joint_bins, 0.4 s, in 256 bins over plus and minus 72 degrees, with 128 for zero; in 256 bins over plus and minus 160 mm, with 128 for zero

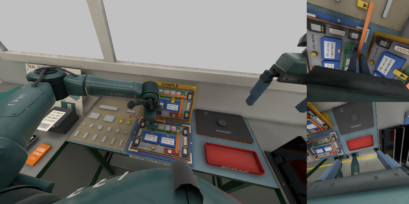R joints 119 59 -94 112 -68 103 -125, 386 -255 1058, 0 0 -100, 0 -100 0, 110. L joints 83 32 -98 106 -111 78 -12, 457 95 814, 21 1 -98, 98 0 21, 9. Torso joints 333. Base. Head 12 43. Camera 110 17 1266, 71 15 -69, 21 -98 0

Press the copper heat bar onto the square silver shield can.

128 128 128 128 128 128 128 255 125 107 129 119 126 132 140 15 128 128 128 128 128 128
